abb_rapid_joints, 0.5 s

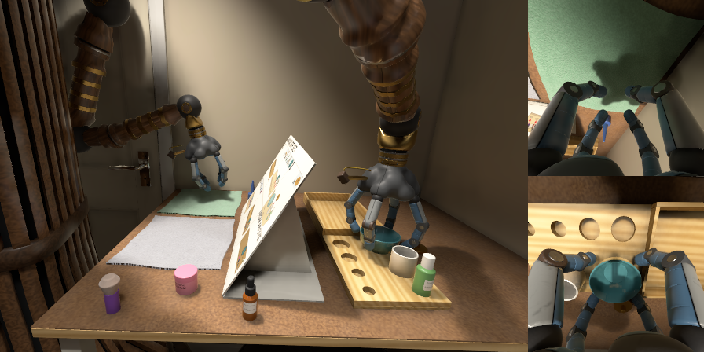R joints 46 75 -111 77 78 -67 8, 737 -337 55, 0 0 -100, 88 47 0, 101, tips 0 -60 179, 58 0 179, -1 60 179, -60 0 179. L joints -13 -25 -7 137 -7 -97 -31, 393 140 66, 28 -1 -96, -64 74 -19, 52, tips 0 36 179, 36 0 179, 0 -36 179, -35 0 179. Torso joints 592. Base. Camera 276 -780 349, 31 91 -27, 95 -31 4
T_ROB_R: MoveAbsJ [46.2,74.6,-110.7,76.8,78.5,-66.8,7.7], vmax, fine, tool0;
T_ROB_R: g_MoveTo 100.6;
T_ROB_R: Set_thumb [0.0,-60.2,178.8];
T_ROB_R: Set_index [58.3,0.2,179.0];
T_ROB_R: Set_middle [-0.6,59.9,178.8];
T_ROB_R: Set_ring [-59.7,-0.5,179.0];
T_ROB_L: MoveAbsJ [-12.6,-24.7,-7.1,137.0,-7.5,-96.7,-31.3], vmax, fine, tool0;
T_ROB_L: g_MoveTo 51.9;
T_ROB_L: Set_thumb [0.0,35.9,178.9];
T_ROB_L: Set_index [35.6,0.0,178.7];
T_ROB_L: Set_middle [0.0,-35.6,178.7];
T_ROB_L: Set_ring [-35.3,0.0,178.7];
Set_torso [591.6];
Set_base [0.0,0.0,0.0];

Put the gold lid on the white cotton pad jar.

T_ROB_R: MoveAbsJ [46.8,76.9,-110.2,79.1,79.9,-68.0,8.5], vmax, fine, tool0;
T_ROB_R: g_MoveTo 97.0;
T_ROB_R: Set_thumb [0.0,-56.4,178.8];
T_ROB_R: Set_index [55.8,0.2,178.9];
T_ROB_R: Set_middle [0.4,56.0,178.8];
T_ROB_R: Set_ring [-55.8,-0.5,179.0];
T_ROB_L: MoveAbsJ [-12.6,-24.7,-7.1,136.9,-7.5,-96.6,-31.3], vmax, fine, tool0;
T_ROB_L: g_MoveTo 52.2;
T_ROB_L: Set_index [35.9,0.0,178.8];
T_ROB_L: Set_middle [0.0,-35.9,178.8];
T_ROB_L: Set_ring [-35.6,0.0,178.8];
Set_base [0.1,0.0,0.0];
